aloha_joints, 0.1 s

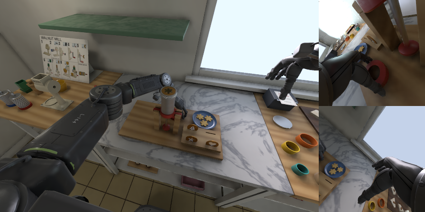R joints 142 57 -122 113 90 -69 54, 508 -240 1139, 0 0 -100, 100 0 0, 81, tips 13 -10 103, 18 89 104, 3 90 105, -11 90 102, -24 88 86. L joints 78 14 -94 44 124 -70 -85, 592 43 836, 0 0 -100, 25 97 0, 81, tips 13 8 104, 20 -88 105, 5 -88 105, -8 -34 55, -18 -33 50. Torso joints 689. Base. Head 14 46. Camera 133 19 1361, 68 17 -72, 25 -97 0
[1.357, 0.240, -1.636, 0.768, 2.167, -1.214, -1.478, 1.00, 0.013, 0.008, 0.104, 0.020, -0.088, 0.105, 0.005, -0.088, 0.105, -0.008, -0.034, 0.055, -0.018, -0.033, 0.050, 2.481, 0.993, -2.127, 1.971, 1.576, -1.209, 0.938, 1.00, 0.013, -0.010, 0.103, 0.018, 0.089, 0.104, 0.003, 0.090, 0.105, -0.011, 0.090, 0.102, -0.024, 0.088, 0.086, 0.689, 0.000, 0.000, 0.000, 0.251, 0.796]

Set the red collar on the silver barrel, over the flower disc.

[1.356, 0.236, -1.636, 0.760, 2.167, -1.215, -1.481, 0.94, 0.013, 0.004, 0.104, 0.020, -0.083, 0.105, 0.005, -0.083, 0.105, -0.008, -0.034, 0.056, -0.018, -0.033, 0.051, 2.481, 0.993, -2.127, 1.970, 1.576, -1.209, 0.937, 1.00, 0.013, -0.010, 0.103, 0.018, 0.089, 0.104, 0.003, 0.090, 0.105, -0.011, 0.090, 0.102, -0.024, 0.088, 0.086, 0.689, 0.000, 0.000, 0.000, 0.250, 0.796]
